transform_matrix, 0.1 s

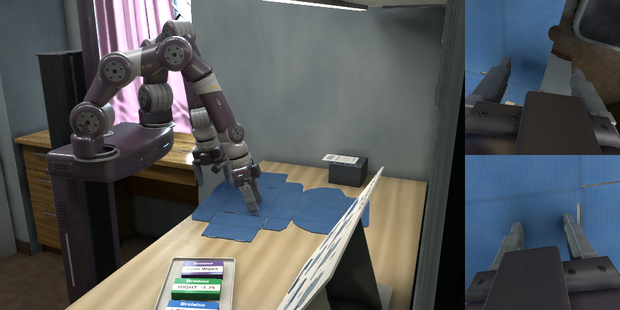R 496 -47 19, 32 2 -95, 7 -100 0, 60. L 329 57 32, 14 10 -98, -99 -3 -15, 90. Base. Camera 797 -1186 535, -29 91 -30, 95 30 -2
right matrix: 0.945 0.067 0.319 0.496 0.063 -0.998 0.022 -0.047 0.320 -0.001 -0.948 0.019; gripper: 0.060
left matrix: 0.043 -0.989 0.142 0.329 -0.994 -0.029 0.102 0.057 -0.097 -0.146 -0.985 0.032; gripper: 0.090
base: 0.000 0.000 0.000

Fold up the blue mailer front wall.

right matrix: 0.949 0.066 0.308 0.493 0.063 -0.998 0.020 -0.048 0.309 0.001 -0.951 0.013
left matrix: 0.043 -0.989 0.142 0.331 -0.994 -0.028 0.101 0.058 -0.096 -0.145 -0.985 0.032
